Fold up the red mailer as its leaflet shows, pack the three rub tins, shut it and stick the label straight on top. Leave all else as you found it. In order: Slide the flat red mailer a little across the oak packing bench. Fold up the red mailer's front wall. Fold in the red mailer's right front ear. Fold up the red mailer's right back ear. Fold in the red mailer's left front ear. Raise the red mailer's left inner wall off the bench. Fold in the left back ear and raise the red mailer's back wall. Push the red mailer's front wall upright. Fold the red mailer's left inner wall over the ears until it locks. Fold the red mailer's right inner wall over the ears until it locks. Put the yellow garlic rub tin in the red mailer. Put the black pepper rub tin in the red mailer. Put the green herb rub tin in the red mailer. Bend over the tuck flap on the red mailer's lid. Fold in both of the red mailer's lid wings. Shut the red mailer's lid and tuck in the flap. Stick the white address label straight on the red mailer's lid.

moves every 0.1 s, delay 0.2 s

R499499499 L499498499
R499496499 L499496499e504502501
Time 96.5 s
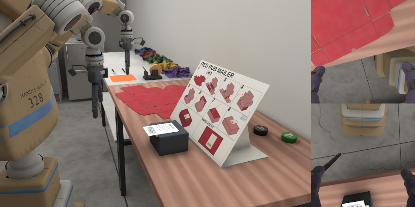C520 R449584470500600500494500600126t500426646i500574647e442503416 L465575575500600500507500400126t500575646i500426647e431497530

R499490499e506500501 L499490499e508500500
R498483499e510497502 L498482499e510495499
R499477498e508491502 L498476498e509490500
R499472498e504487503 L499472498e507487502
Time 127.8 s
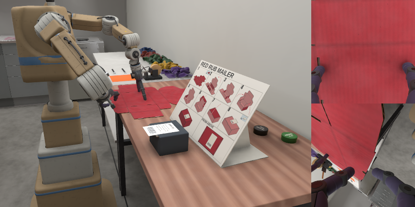C520 R442622577513558581420554475029t500477646i500523647e446564468 L480622615519598505527499404126t500576645i500425646e434530648

R515491507492500498500 Li500502501
R507484506486500497500
R503482506485500497500
R503483505488499498500i500497499e531478527
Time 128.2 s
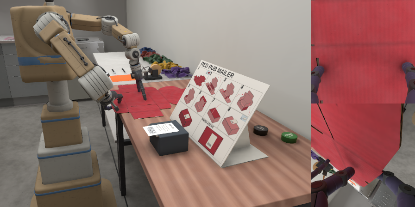C520 R447622579515563576421554471030t500477646i500524647e452561473 L480622615519598504526499404126t500575646i500424646e434530648

R504483505489499499500e533473532 Lt500498501
R505484505489499499500i500493498 Li500503502
R507485506489499500500i500491498
R509486506489499500500i500490498 Li500504502
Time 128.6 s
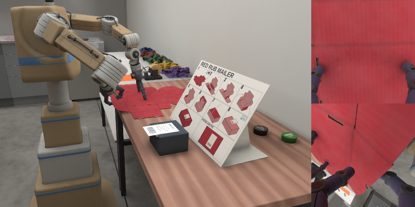C520 R449616580517575564423551461034t500477646i500528648e464552485 L480622615519598504526499404126t500575646i500425646e434530648

R510487506488499500500i500488497 Lt500498501
R511487506488499500500i500487497 Lt500497501
R512489506488499501500i500486497 Li500504502
R514491506488499501500i500485496 Li500505502
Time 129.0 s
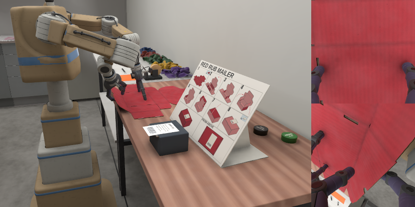C520 R453611582516584552424544452034t500477646i500528648e473537503 L480622615519598504527499404126t500576646i500425646e434530648

R515491507488499501500i500485496 L497511501
R516492508489499501500i500486496
R520494509490500501500 Lt500496502i500505502
R525496509493500501500
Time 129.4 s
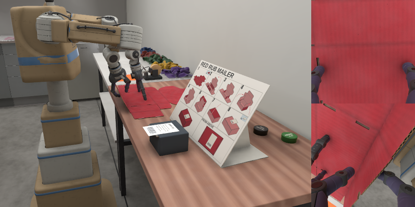C520 R458608583513592538424534444029t500477646i500523646e475528514 L480622615519598505527499404126t500576645i500425646e434530648

R524500508496499501500 Lt500495502
R522503507 Li500506502
R519506506
R515507504i500491498 Lt500494503i500506503
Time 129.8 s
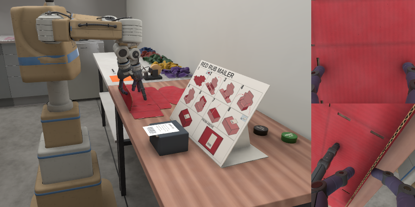C520 R468608586511595530424527441027t500477646i500521646e474526517 L480622615519598504527499404126t500576645i500425646e434530648

R504502501
R493495498
R485492496i500496499 Lt500494502i500506502
R479492495i500499500 Lt500492502i500511503
